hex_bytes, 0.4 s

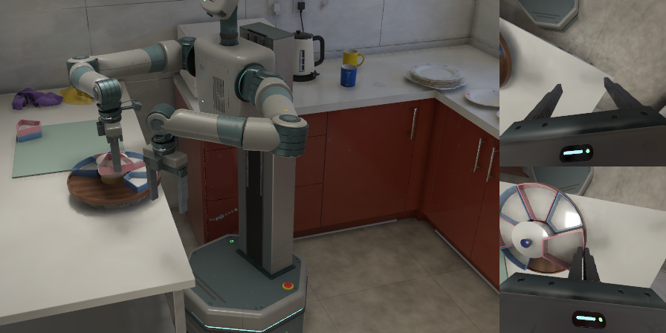R -424 927 1706, 0 100 1, 31 1 -95, 4. L -236 925 1492, 0 100 0, 79 0 -61, 104. Base. Camera 1104, 0 48 88, 100 0 0

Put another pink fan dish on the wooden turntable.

80A8149FA800800800FFE8007FB7FF8008008002F3800800800
